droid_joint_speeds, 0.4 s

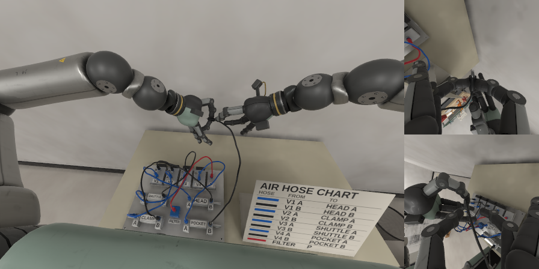R joints 127 57 -116 131 -28 15 -110, 464 -33 1244, 20 76 -62, 38 -64 -67, 29, tips 0 -24 145, 23 103 129, 0 23 147, -23 103 129. L joints 102 50 -84 133 -53 -7 -35, 485 8 1222, 39 -63 -67, 70 -27 67, 5, tips 0 13 128, 23 -88 140, 0 -9 130, -23 -78 145. Torso joints 830. Base. Head 6 49. Camera 132 7 1553, 65 7 -76, 10 -99 0

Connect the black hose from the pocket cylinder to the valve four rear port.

[-0.07, -0.14, 0.03, -0.07, 0.04, -0.06, 0.03, 0.76, 0.000, 0.000, 0.000, 0.000, 0.000, 0.000, 0.000, 0.000, 0.000, 0.000, 0.000, 0.000, 0.00, 0.00, 0.00, 0.00, 0.00, 0.00, 0.00, 1.00, 0.000, 0.000, 0.000, 0.000, 0.000, 0.000, 0.000, 0.000, 0.000, 0.000, 0.000, 0.000, 0.000, 0.000, 0.000, 0.000, 0.00, 0.00]
